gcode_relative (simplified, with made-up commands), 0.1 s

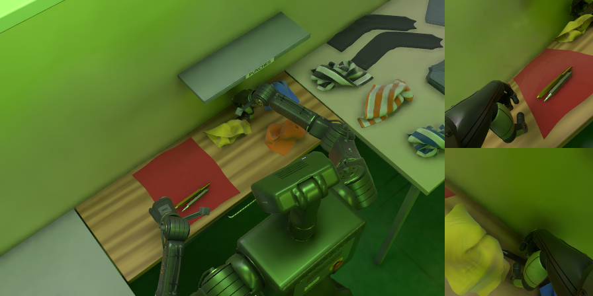R 639 -316 816, -1 0 -100, 100 1 -1, 16, tips 17 25 107, 17 68 108, 6 43 74, -10 40 66, -22 39 60. L 438 159 874, 17 -4 -98, -97 17 -18, 10, tips 18 -29 107, 18 -65 107, 6 -43 74, -10 -40 66, -21 -39 60. Base. Camera -325 439 2433, 46 -31 -83, -62 -79 -5

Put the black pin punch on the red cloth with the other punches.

T1 G91 G1 X0.5 Y-0.6 Z-4.3 A0.0 B0.0 C1.2 S15.9
T2 G91 G1 X0.0 Y0.0 Z0.0 A0.0 B0.0 C0.0 S10.0
